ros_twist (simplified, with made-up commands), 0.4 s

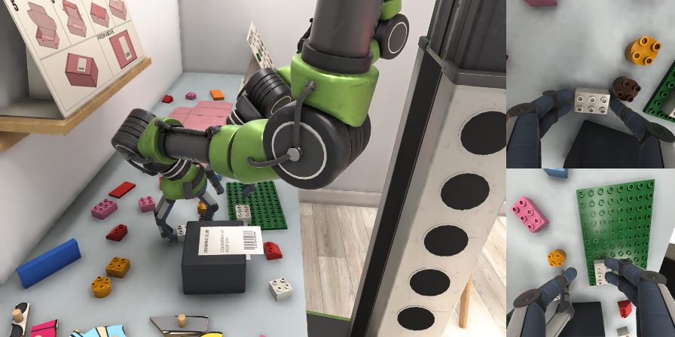R 269 -62 820, 0 0 -100, -96 -29 0, 39, tips 0 -29 146, 12 28 147, -12 28 146. L 342 43 773, 0 0 -100, -84 -54 0, 55, tips 0 37 145, 12 -36 147, -12 -36 147. Base. Camera 103 622 1281, 15 -85 -50, -98 -20 3

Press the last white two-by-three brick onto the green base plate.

right_twist: {linear: {x: 0.000, y: 0.000, z: 0.000}, angular: {x: 0.00, y: 0.00, z: 0.00}}
right_gripper: {position: 0.039}
right_thumb: {thumb_x: 0.000, thumb_y: 0.000, thumb_z: 0.000}
right_index: {index_x: 0.000, index_y: 0.000, index_z: 0.000}
right_middle: {middle_x: 0.000, middle_y: 0.000, middle_z: 0.000}
left_twist: {linear: {x: 0.000, y: 0.000, z: 0.000}, angular: {x: 0.00, y: 0.00, z: 0.00}}
left_gripper: {position: 0.045}
left_thumb: {thumb_x: 0.000, thumb_y: -0.013, thumb_z: 0.000}
left_index: {index_x: 0.000, index_y: 0.013, index_z: 0.000}
left_middle: {middle_x: 0.000, middle_y: 0.013, middle_z: 0.000}
cmd_vel: {linear: {x: 0.000, y: 0.000}, angular: {z: 0.000}}
